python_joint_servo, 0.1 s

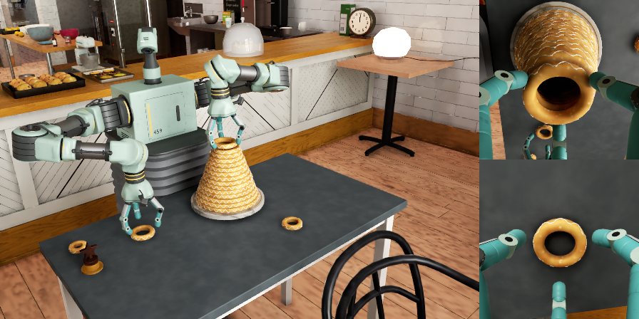R joints 102 59 -108 123 -118 96 -13, 407 -286 44, 0 0 -100, -68 -73 0, 84, tips 0 -50 146, 43 25 146, -44 25 146. L joints 106 18 -77 105 -121 133 78, 419 41 237, 3 3 -100, 80 60 4, 78, tips 0 46 146, 41 -24 147, -41 -24 146. Torso joints 270. Base. Camera 1534 -763 759, -73 56 -40, 62 78 -3
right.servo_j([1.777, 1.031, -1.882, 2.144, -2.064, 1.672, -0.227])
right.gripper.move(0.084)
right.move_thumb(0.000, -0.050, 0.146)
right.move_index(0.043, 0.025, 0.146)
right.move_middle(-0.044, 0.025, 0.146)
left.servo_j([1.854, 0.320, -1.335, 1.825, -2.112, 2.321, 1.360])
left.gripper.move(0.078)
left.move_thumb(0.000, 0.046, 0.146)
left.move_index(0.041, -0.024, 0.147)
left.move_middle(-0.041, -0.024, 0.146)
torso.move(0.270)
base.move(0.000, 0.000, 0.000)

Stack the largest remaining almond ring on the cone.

right.servo_j([1.767, 1.032, -1.884, 2.144, -2.071, 1.664, -0.224])
right.move_thumb(0.000, -0.051, 0.146)
right.move_index(0.044, 0.025, 0.146)
left.servo_j([1.853, 0.322, -1.336, 1.826, -2.113, 2.320, 1.359])
left.gripper.move(0.063)
left.move_thumb(0.000, 0.036, 0.145)
left.move_index(0.025, -0.016, 0.144)
left.move_middle(-0.026, -0.016, 0.144)
